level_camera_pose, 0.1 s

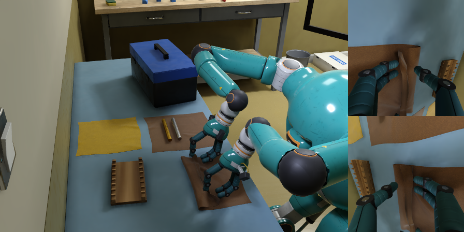R 83 750 1004, -50 86 -10, 84 51 16, 33, tips 0 -26 146, 12 24 147, -12 24 147. L 119 754 835, -50 86 -10, -84 -51 -16, 32, tips 0 26 145, 12 -24 147, -12 -24 147. Base. Camera 788, 0 51 86, 100 0 0
R521687501450586490584551516033t500500500i500500500m500500500 L530688459450586490416449484032t500500500i500500500m500500500 B500500500

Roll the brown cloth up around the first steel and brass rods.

R521687501452587491586549517041t500496500i500504500m500504500 L530688459452587490414451483041t500504500i500496500m500495500
